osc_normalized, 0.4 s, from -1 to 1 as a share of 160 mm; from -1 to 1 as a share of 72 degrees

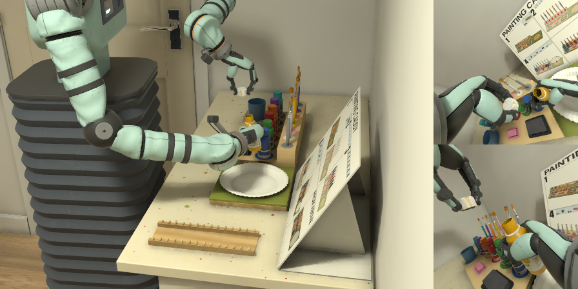R 422 -10 127, -20 94 -27, 96 25 15, 0, tips 12 43 100, 18 39 102, 4 29 97. L 405 -3 232, 0 8 -100, -97 -26 -2, 20, tips 13 -21 104, 20 -54 106, 5 -53 106. Base. Camera 544 -1446 780, -13 89 -44, 99 13 -3

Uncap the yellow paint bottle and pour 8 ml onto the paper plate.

[0.134, -0.297, -0.171, -0.142, -0.160, 0.067, 1.00, -0.037, 0.025, -0.025, 0.000, 0.034, 0.040, -0.006, 0.030, 0.036, 0.000, 0.000, 0.000, 0.000, 0.000, 0.000, 0.89, 0.000, 0.000, 0.000, 0.000, 0.000, 0.000, 0.000, 0.000, 0.000, 0.000, 0.000, 0.000]
